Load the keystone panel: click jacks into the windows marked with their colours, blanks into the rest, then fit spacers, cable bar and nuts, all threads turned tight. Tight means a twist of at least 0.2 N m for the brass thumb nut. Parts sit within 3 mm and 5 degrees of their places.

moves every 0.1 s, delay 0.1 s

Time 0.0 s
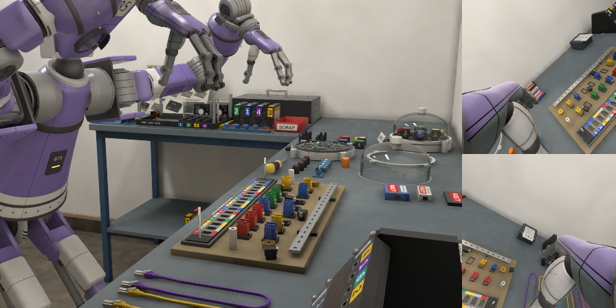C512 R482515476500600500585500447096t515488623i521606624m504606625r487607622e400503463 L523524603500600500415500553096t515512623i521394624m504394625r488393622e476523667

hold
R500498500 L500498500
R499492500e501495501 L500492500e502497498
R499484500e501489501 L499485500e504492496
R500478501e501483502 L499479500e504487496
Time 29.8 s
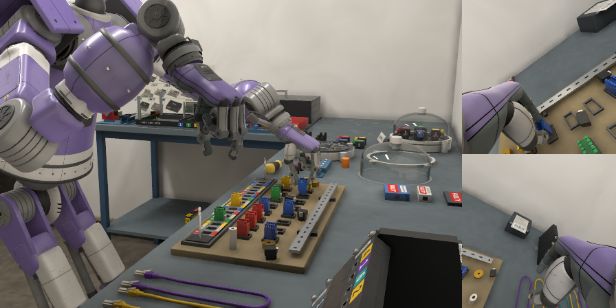C512 R496540452500600499582500443019t514523624i515570626m507544574r490540566e415536456 L544578553505600498406505534006t515469624i516440625m506456570r490459561e490540633

L473485521e493494526
L465495528m500500497r500499497e486497534
L462499532e482496538
L461501532500501500500m500500497e480493538
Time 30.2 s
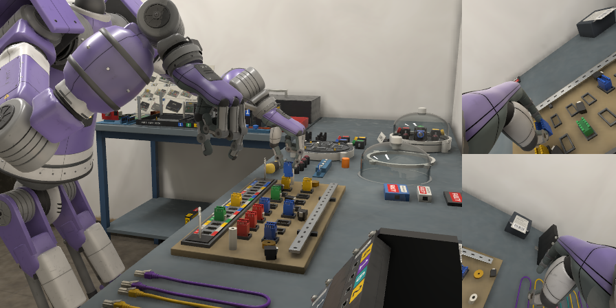C512 R496540452500600500582500443019t514523624i515570626m507544574r490540566e415536456 L533571562505600498406506534006t515469624i516440625m507456566r490459558e488537644

L467505526r500499499
L476513519
L487518510
L495519504
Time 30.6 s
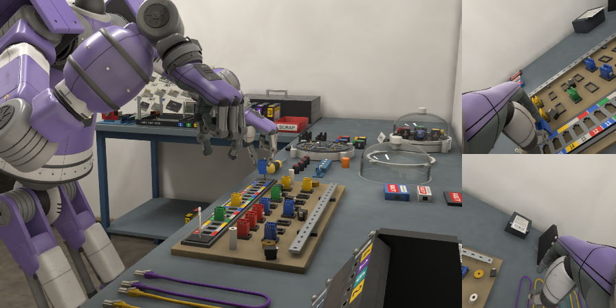C512 R495540452500600500582500443019t514523624i515570626m507544574r490540566e415536456 L519574573506600497406506535006t515469624i516440625m507456564r490458556e479534658

L500515501
L501507500t505467485m500499499r500499500
hold
hold
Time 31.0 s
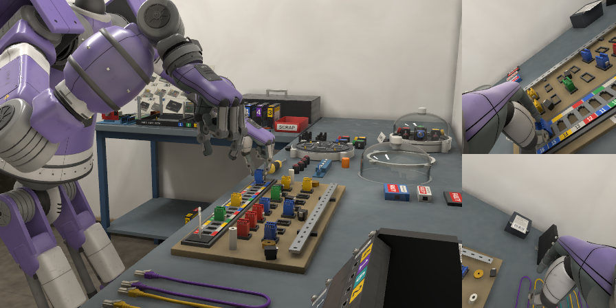C512 R495540452500600499582500443019t514523624i515570626m507544574r490540566e415536456 L518580574505600498406506535006t515469624i516440625m507456563r490457556e477536659

L500501499501498502500
L500502499501496504500
L501503499
L501503500
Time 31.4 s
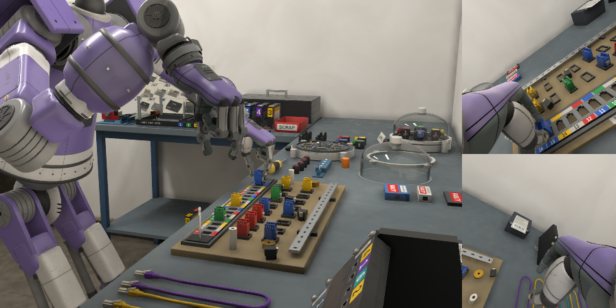C512 R495540452500600499582500443019t514523624i515570626m507544574r490540566e415536456 L518580574502600498405503532007t515469624i516440625m507455563r490457556e478537657

L500505500
L499508500
L500513500
L500516500
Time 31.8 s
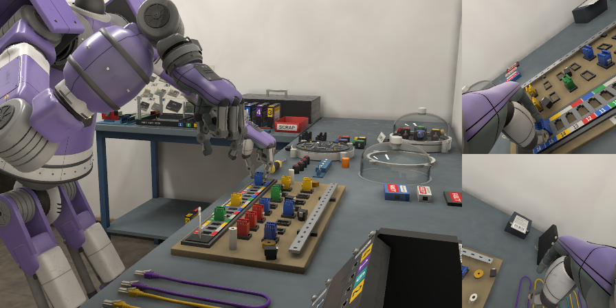C512 R495540452500600499582500443019t514523624i515570626m507544574r490540566e415536456 L518582574502600498405503532007t515469624i516440625m507455563r490457556e477537657

L500514501
Lt504467486i506531484
L499505500
L499499500
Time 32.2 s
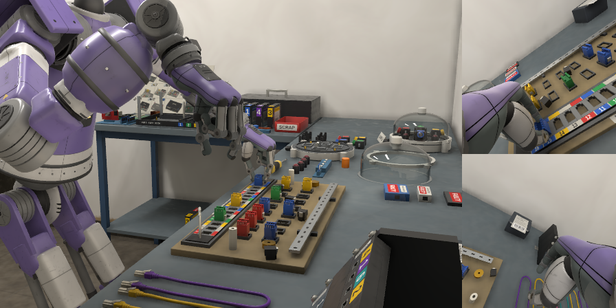C512 R495540452500600499582500443019t514523624i515570626m507544574r490540566e415536456 L518583574503600498405504532007t515470624i516441625m507455563r490457556e477538657

L499499500500500501500
L499499500
hold
L500499500
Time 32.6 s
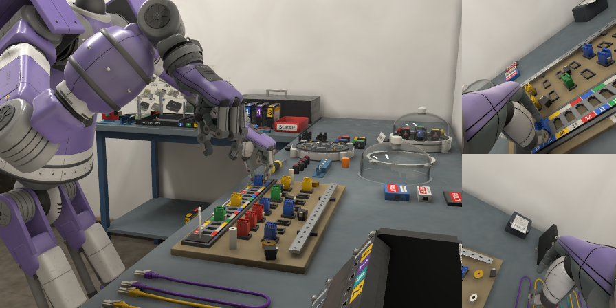C512 R496540452500600499582500443019t514523624i515570626m507544574r490540566e415536456 L518583574502600498405502531007t515469624i516440625m507455563r490457556e477538657

Lt503475491i505525489
Lt501491498i501509497
Lt500501500i500499500
Lt500501500i500499500
Lt500501500i500498500
Lt500502500i500498500
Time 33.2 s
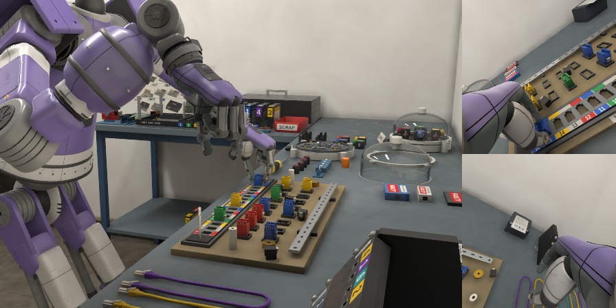C512 R495540452500600499582500443019t514523624i515570626m507544574r490540566e415536456 L518583574502600498405502531011t515472624i515437625m507455563r490457556e477538657

Lt500505500i500495500m500500502r500501501
Lt500506500i500493500r500502505
Lt501504500m500501507r500501505
Lm500500506r500501505
L500498500m500500506r500501505
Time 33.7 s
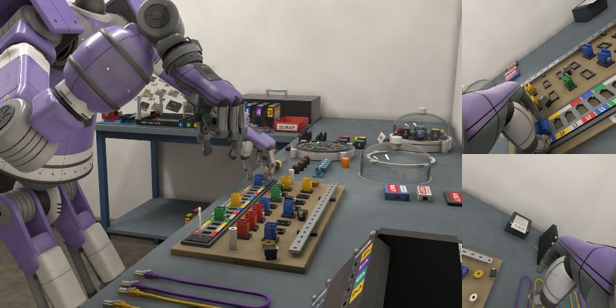C512 R495540452500600499582500443019t514523624i515570626m507544574r490540566e415536456 L518583574502600498405502531019t515477624i515431625m507455566r490458560e477538657

L500488500t500499500m500501505r500501504
L503478499r500501503
L517478495500501499500m500500502e513491494
L532484491500501498500m500500501e516493488
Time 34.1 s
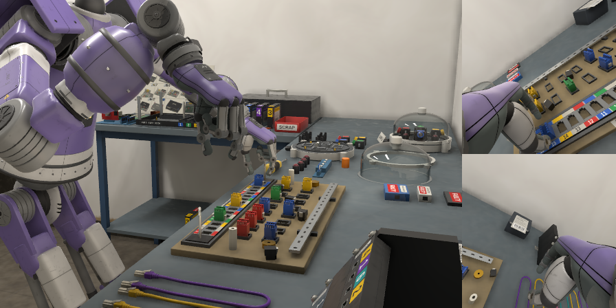C512 R495540452500600499582500443019t514523624i515570626m507544574r490540566e415536456 L519578574502600498405502531019t515477624i515430625m507457573r490459565e478537657

L538495490500502498500
L534506491500502498500
L520510494
L506509498
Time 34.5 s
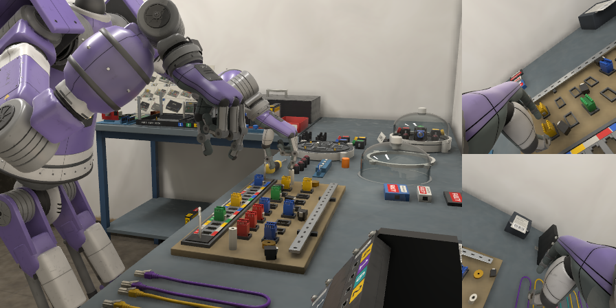C512 R496540452500600499582500443019t514523624i515570626m507544574r490540566e415536456 L533575570504600498406505534018t515477624i515430625m507457574r490460566e484535651

L501506500
hold
hold
hold
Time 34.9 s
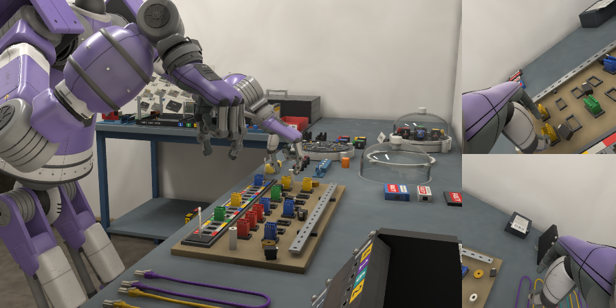C512 R495540452500600499582500443019t514523624i515570626m507544574r490540566e415536456 L535577569505600498406505534018t515477624i515430625m507457574r490460566e484536650

L499507500500499499500
L499513500
L499513500
L500509500
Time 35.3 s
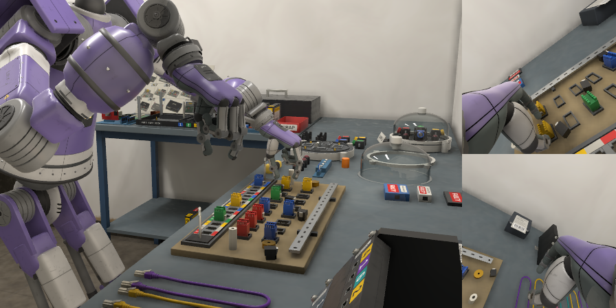C512 R495540452500600499582500443019t514523624i515570626m507544574r490540566e415536456 L535581569506600498406506533018t515476624i515430625m507457574r490460566e483538650

L500506500
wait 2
Lt500498500i500502500
Lt500496500i500504500
Li500504500
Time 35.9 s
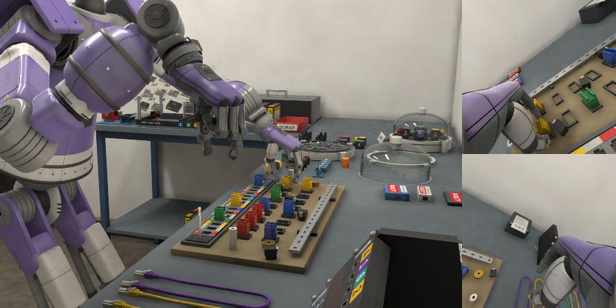C512 R495540452500600499582500443019t514523624i515570626m507544574r490540566e415536456 L535583569506600498406506533018t515476624i515430625m507457574r490460566e482539650

Lt499496500i499505500
Lt500497500i500505500
Lt500497500i500505500
Lt500497500i501505500
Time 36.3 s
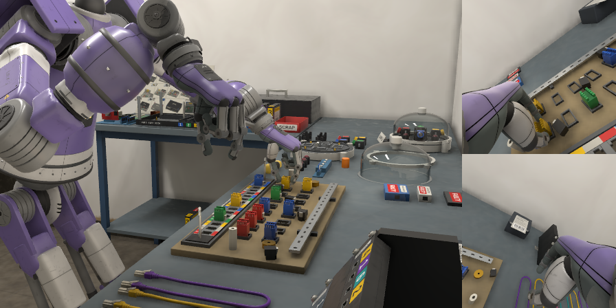C512 R495540452500600499582500443019t514523624i515570626m507544574r490540566e415536456 L535583569506600498406506533010t515471624i515436625m507457574r490460566e482539650

Lt499500500i500502500
Lt501488496i502513495m500500499r500500499
Lt502475491i504525489m500500497r500500497
L500497500t504466485i506532484
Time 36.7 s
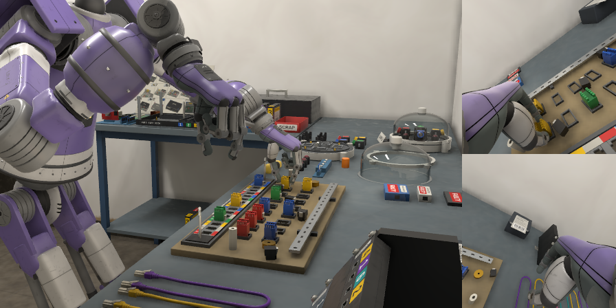C512 R495540452500600499582500443019t514523624i515570626m507544574r490540566e415536456 L535583569506600498406506533008t515471624i516439625m507457574r490460565e482539650

L500483500i504530485m500500497r500500497
L496468499i502531484m500500497r500500497
L478472498t506468486m500500497e503491505
L459485497m500500497r500500497e497498506
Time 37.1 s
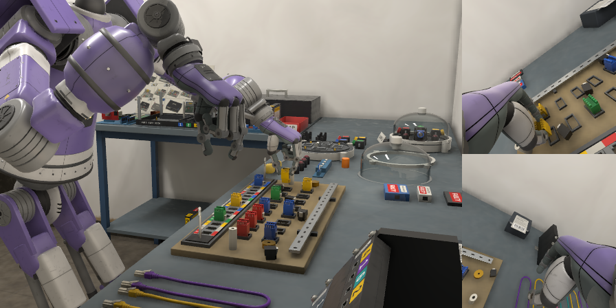C512 R496540452500600499582500443019t514523624i515570626m507544574r490540566e415536456 L534576569506600498406506533005t514469624i517439625m507457570r490460561e484537650

L456500496500500500500e492506504
L463512497m500500497r500499497e490511502
L479519498e491510501
L493520499m500500497
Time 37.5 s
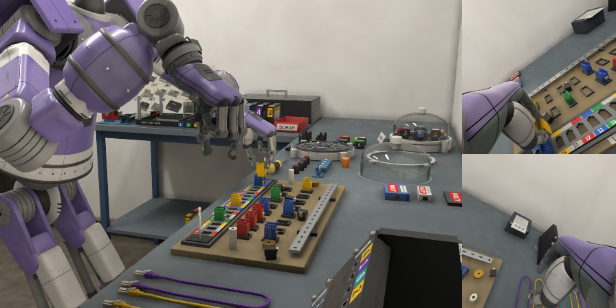C512 R495540452500600499582500443019t514523624i515570626m507544574r490540566e415536456 L517574568507600498406507533006t515469624i517440625m507456567r490459558e481538652

L500512500t506467485m500499498r500499499
L500505500
hold
Lm500499499r500499499
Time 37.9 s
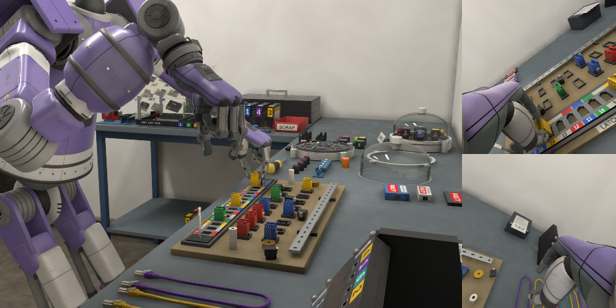C512 R496540452500600499582500443019t514523624i515570626m507544574r490540566e415536456 L516580568506600498406506533006t515469624i517440625m507456564r490458557e479540652

hold
L501500500499497502500
L501501500498495503500
L501502500499496502500
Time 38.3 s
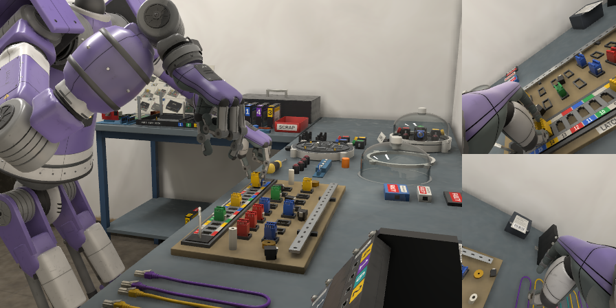C512 R495540452500600499582500443019t514523624i515570626m507544574r490540566e415536456 L516580568504600497405505530007t515469624i517439625m507455563r490457556e479540652

L501503500
L501505500500500500500
L500508500
L500512501
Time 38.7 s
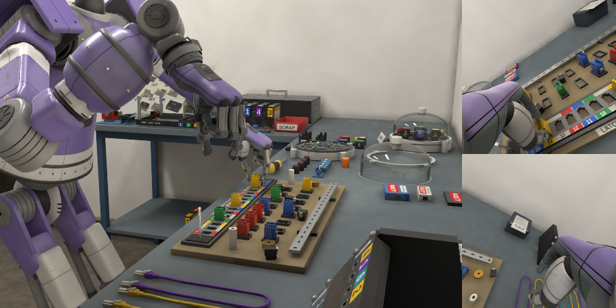C512 R495540452500600499582500443019t514523624i515570626m507544574r490540566e415536456 L516581568503600496404504528007t515469624i517440625m507455563r490457556e479541651

L500516500
L500515501
Lt504468486
L500505500
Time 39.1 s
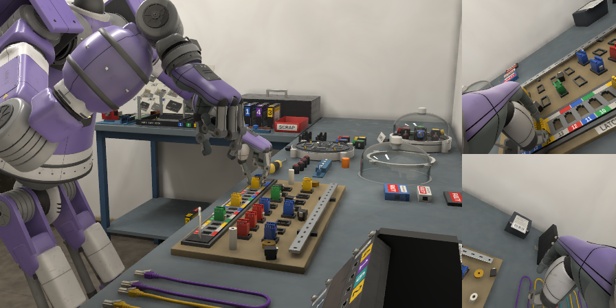C512 R495540452500600499582499443019t514523624i515570626m507544574r490540566e415535456 L516583568504600496404505528007t515469624i517440625m507455563r490457556e478542652

L500499500
L500498500
hold
hold
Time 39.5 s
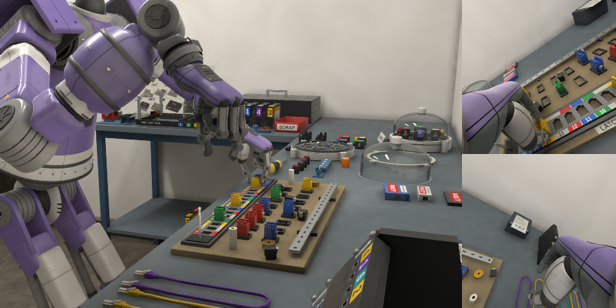C512 R496540452500600499582500443019t514523624i515570626m507544574r490540566e415536456 L516583568503600497404504528007t515469624i517440625m507455563r490457556e478542651

hold
Lt503475490i504525489
Lt501491498i501509498
Lt500501500i501500500
Li501499500
Lt500501499i500498499
Lt500502500i500498500
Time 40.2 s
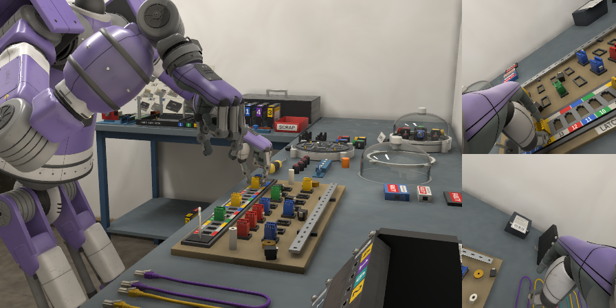C512 R495540452500600499582500443019t514523624i515570626m507544574r490540566e415536456 L516583568503600497404504528010t514471624i517438625m507455563r490457556e478542651

Lt501505500i500495500m500501502r500501502
Lt501506500i500494500m500501505r500501505
Lt501504500i499495500m500501506r500503506
Li499497500m499500506r500502506
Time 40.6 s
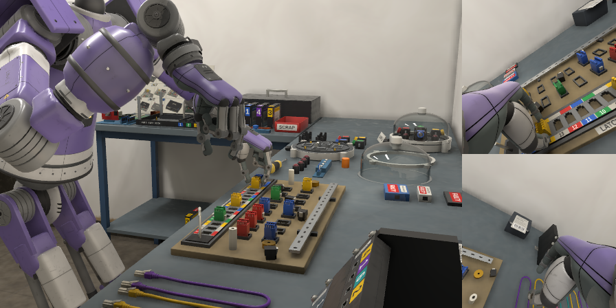C512 R495540452500600499582500443019t514523624i515570626m507544574r490540566e415536456 L516583568503600497404504528016t515476624i516433625m507456565r490458558e478542651

L500498500m499500506r500501505
L501485498m500500505r500500504
L503473493m500500502
L511475477501502500500m500500502e520497476
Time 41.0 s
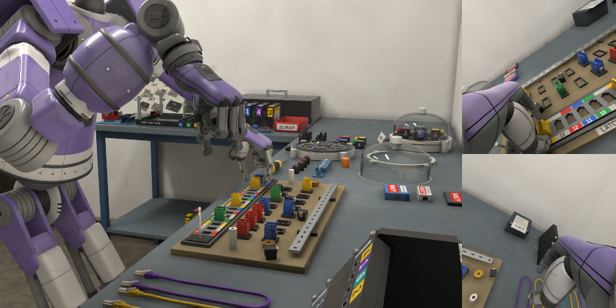C512 R495540452500600499582500443019t514523624i515570626m507544574r490540566e415536456 L516580567503600497404504528019t515477624i516430625m506456572r490460565e479541651

L519486461501503499500e523502460
L523498454501504498500
L521506457501503498500
L513510473500502499500
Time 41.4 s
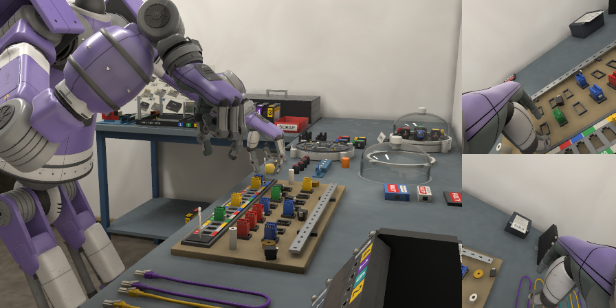C512 R496540452500600499582500443019t514523624i515570626m507544574r490540566e415536456 L523573553504600498405505532019t515477624i516430625m506456574r490460566e487542636

L504510491
L500507499
L500503500
hold
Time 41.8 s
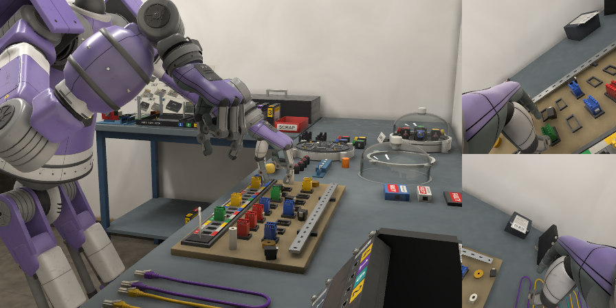C512 R495540452500600499582500443019t514523624i515570626m507544574r490540566e415536456 L526577546505600498406506534019t515477624i516430625m506456574r490460566e488544629

hold
L500507501
L500513501501499500500
L500514500
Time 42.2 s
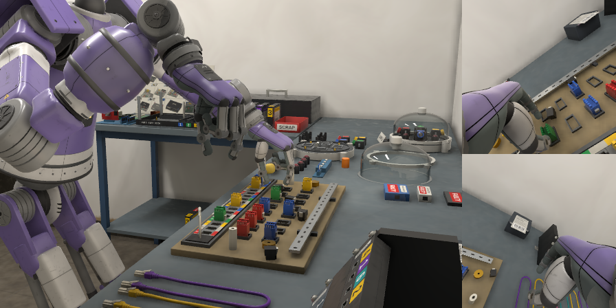C512 R495540452500600499582500443019t514523624i515570626m507544574r490540566e415536456 L527578546505600498406506534019t515477624i516430625m506456574r490460566e488544629

L500510500
L500505500
hold
L500500500
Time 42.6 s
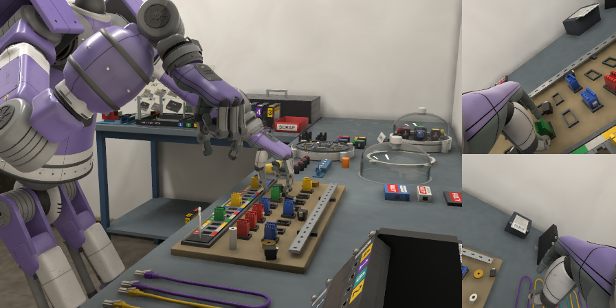C512 R495540452500600499582500443019t514523624i515570626m507544574r490540566e415536456 L527583546505600499406505533019t515477624i516430625m506456574r490460566e487546629

Lt500499500i500502500
Lt500496500i500504500
hold
Li500504500
Lt500497500i500504500
Li500504500
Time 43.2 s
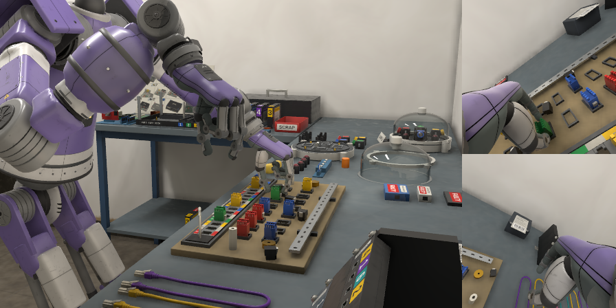C512 R495540452500600499582500443019t514523624i515570626m507544574r490540566e415536456 L527583546505600499406505533014t515474624i516434625m506456574r490460566e487546629

Lt500497500i500504500
Lt500497500i500504500
Li500505500
Lt500495499i501507498
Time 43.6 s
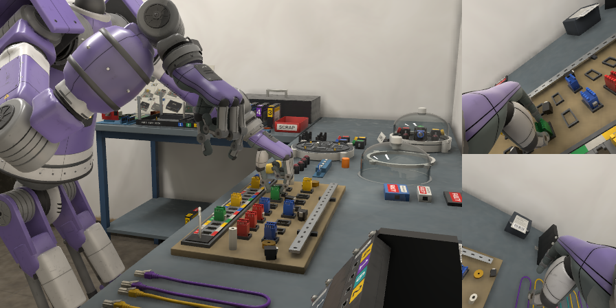C512 R495540452500600499582500443019t514523624i515570626m507544574r490540566e415536456 L527583546505600499406505533009t515471624i516437626m506456574r490460566e487546629

Lt501482494i503519492m500500497r500499498
Lt503469487i505529485r500500497
L500498500t504467485i506530484m500500497
L500483500t504466486i506530485m500500497r500500497
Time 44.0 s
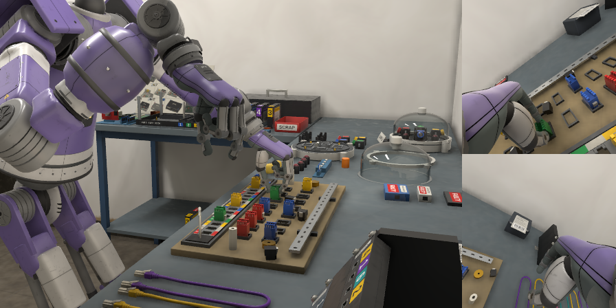C512 R495540452500600499582500443019t514523624i515570626m507544574r490540566e415536456 L527583546505600499406505533007t515470624i516441625m506456572r490459564e487546629

L496469499t504467486m500500497r500500497e510489499
L478473497m500500497
L459485494t504467485m500500497r500500497
L454499493500501500500
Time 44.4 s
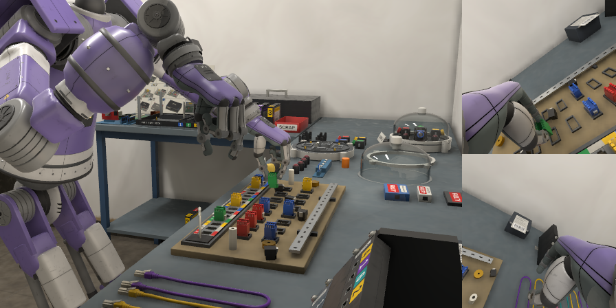C512 R496540452500600499582500443019t514523624i515570626m507544574r490540566e415536456 L523573546505600498406506533006t515470624i516440625m506456569r490460561e489543628

L462511494i506531484m500500497r500499497
L478519497
L493520499m500500497
L499513500r500499499e498501502
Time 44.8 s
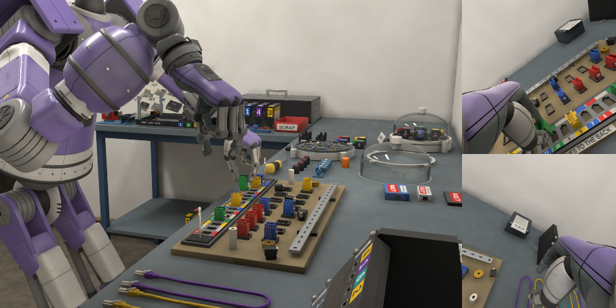C512 R495540452500600499582500443019t514523624i515570626m507544574r490540566e415536456 L507576543506600498406506534006t515469624i516440625m506456565r490459557e485549626

L500505500
hold
Lm500499499r500499499
hold
L501501500500498501500
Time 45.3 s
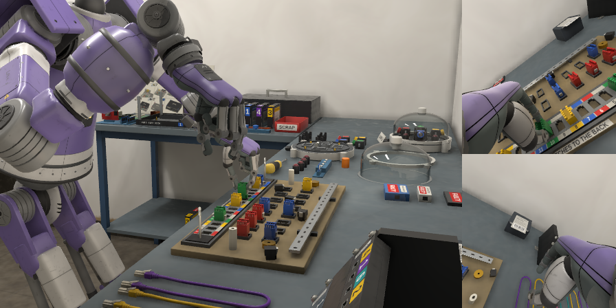C512 R495540452500600499582500443019t514523624i515570626m507544574r490540566e415536456 L507580543505600498406506534006t515469624i516440625m506455563r490458556e484549627

L502501500501497503500
L501502500501497502500
L500503500
L500506500500500500500
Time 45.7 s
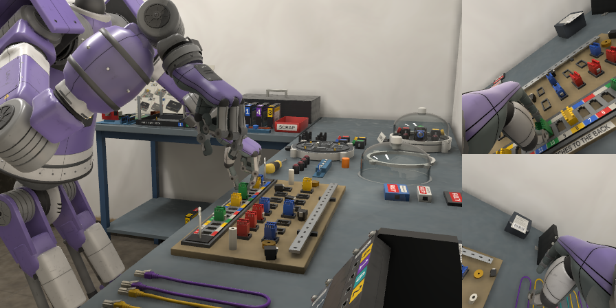C512 R495540452500600499582500443019t514523624i515570626m507544574r490540566e415536456 L507580543503600499405503530007t515469624i516440625m506455563r490457556e484549626

L500508500
L500512501
L500515501
L500514501
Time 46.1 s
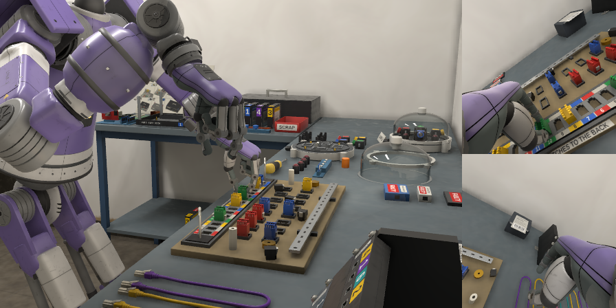C512 R495540452500600499582499443019t514523624i515570626m507544574r490540566e415536456 L507583543503600499405504530007t515469624i516440625m506455563r490457556e483550626

hold
L500505501
L500499501
L500498500
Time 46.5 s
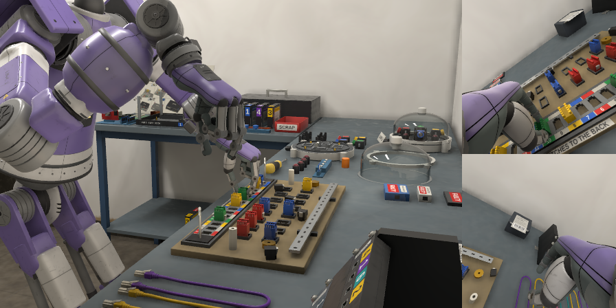C512 R495540452500600499582500443019t514523624i515570626m507544574r490540566e415536456 L507583543504600498405504530007t515469623i516440625m506455563r490457556e483550626

hold
hold
hold
Lt503475491i504525489
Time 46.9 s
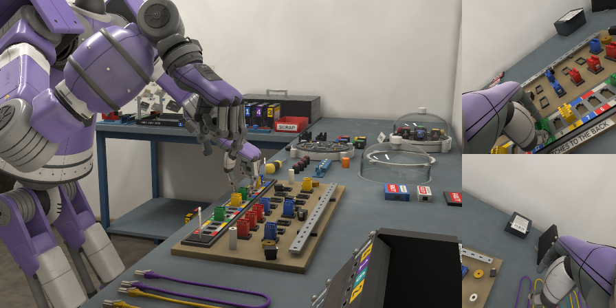C512 R496540452500600499582500443019t514523624i515570626m507544574r490540566e415536456 L507583543503600499405503530007t515470624i516440625m506455563r490457556e483551626

Lt501491498i501509497
Lt500501500i500499500
Lt500501500i500499500
Lt500501500i500498500
Lt500502500i500498500
Lt500505500i500495500m500500502r500501502
Lt500505500i499493500m500499504r500501505
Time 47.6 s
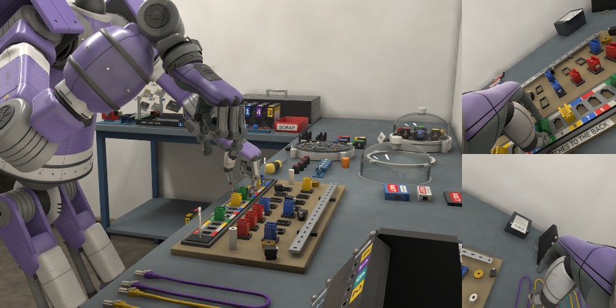C512 R495540452500600499582500443019t514523624i515570626m507544574r490540566e415536456 L507583543503600499405503530011t515472624i516437625m506455563r490457556e483550626

Lm500502507r500503506
Lm500502508r500502506
L500498500t501498500i500501500m500502507r500501506
L501485499t501493499i501507499r500500503
